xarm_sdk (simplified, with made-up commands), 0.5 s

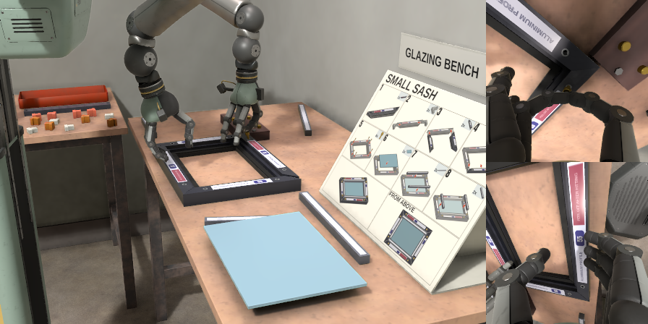R 312 62 79, 29 6 -96, -94 -19 -29, 50, tips 0 -35 145, 23 33 147, 0 33 146, -23 33 147. L 509 247 52, 0 1 -100, 66 75 1, 0, tips 0 10 127, 23 -80 144, 0 -2 128, -23 -81 143. Base. Camera 365 -1301 548, 8 93 -35, 100 -9 -1
right.set_servo_cartesian([311.7, 62.2, 78.6, -162.8, 0.2, -78.3])
right.set_gripper_position(336)
right.move_thumb(0.0, -34.5, 144.7)
right.move_index(23.0, 33.2, 146.8)
right.move_middle(0.0, 33.0, 146.4)
right.move_ring(-23.0, 32.8, 147.1)
left.set_servo_cartesian([509.3, 247.5, 52.5, 179.5, -0.3, 138.4])
left.set_gripper_position(0)
left.move_thumb(0.0, 10.0, 127.2)
left.move_index(23.0, -80.1, 144.0)
left.move_middle(0.0, -2.4, 127.8)
left.move_ring(-23.0, -80.9, 143.3)
base.move(0.0, 0.0, 0.0)

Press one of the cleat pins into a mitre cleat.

right.set_servo_cartesian([311.4, 62.1, 78.7, -162.8, 0.2, -78.3])
right.set_gripper_position(334)
right.move_thumb(0.0, -34.4, 144.8)
right.move_index(23.0, 32.8, 146.7)
right.move_middle(0.0, 33.4, 146.5)
right.move_ring(-23.0, 33.2, 147.1)
left.set_servo_cartesian([508.7, 247.9, 51.4, 179.5, 0.0, 138.4])
left.move_thumb(0.0, -1.2, 121.3)
left.move_index(23.0, -76.8, 145.7)
left.move_middle(0.0, 13.6, 117.4)
left.move_ring(-23.0, -77.6, 144.9)
base.move(-0.1, 0.1, 0.0)
